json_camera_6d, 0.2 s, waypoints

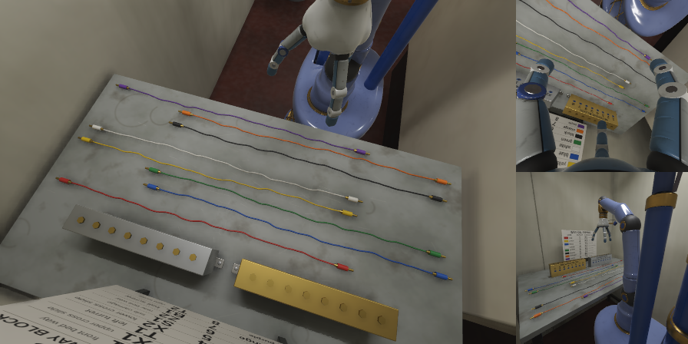R 105 -163 415, -2 35 94, 95 29 -9, 142, tips 0 -82 147, 71 41 147, -71 41 147. Base. Camera 676, 2 -35 -94
{"arm": {"position": [0.105, -0.163, 0.415], "rotation": [0.299, -0.892, 0.341, 0.954, 0.286, -0.089], "gripper": 0.142, "thumb": [0.000, -0.082, 0.147], "index": [0.071, 0.041, 0.147], "middle": [-0.071, 0.041, 0.147]}, "base": [0.000, 0.000, 0.000]}

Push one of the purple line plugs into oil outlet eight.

{"arm": {"position": [0.110, -0.160, 0.422], "rotation": [0.298, -0.892, 0.341, 0.954, 0.286, -0.089], "gripper": 0.142, "thumb": [0.000, -0.078, 0.147], "index": [0.068, 0.039, 0.147], "middle": [-0.068, 0.039, 0.147]}, "base": [0.000, 0.000, 0.000]}
